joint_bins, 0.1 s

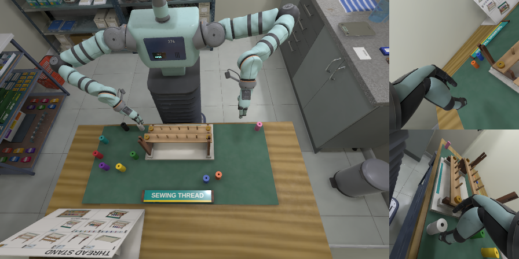R joints 35 78 -54 134 78 -50 19, 330 -187 100, 0 0 -100, 50 87 0, 34, tips 13 7 104, 13 72 105, 5 37 62. L joints 37 106 -30 132 93 -66 71, 397 337 267, 0 0 -100, -100 2 0, 20, tips 13 -17 105, 13 -61 105, 5 -37 62. Torso joints 329. Base. Camera 830 178 913, -48 -5 -88, -1 100 -5

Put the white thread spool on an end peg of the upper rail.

128 128 128 128 128 128 128 110 128 128 128 128 128 128 128 128 128 128 128 128 128 128 128 128 62 128 128 128 128 128 128 128 128 128 128 128 128 128
